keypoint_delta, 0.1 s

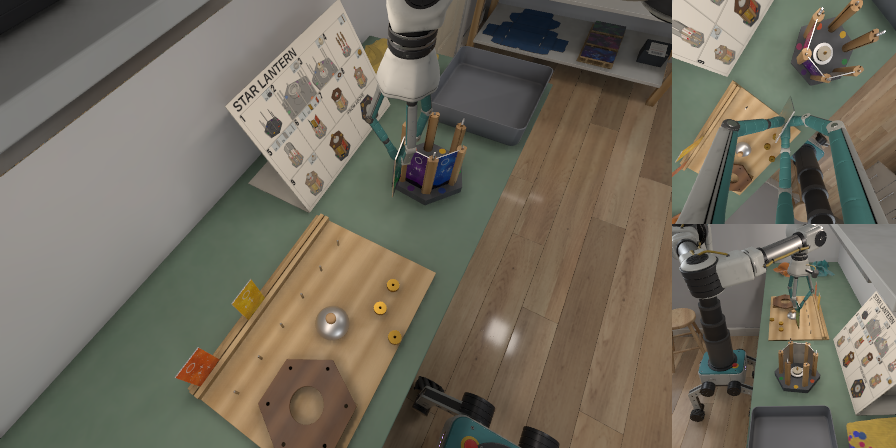R 71 475 427, 0 100 0, 92 0 -39, 0, tips 0 -4 199, 4 4 198, -3 4 199. Base. Camera 706, -7 85 52, 100 8 0

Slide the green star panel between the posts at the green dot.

R578499515461501512544500488t500527487i469481482m530479481 B500500500
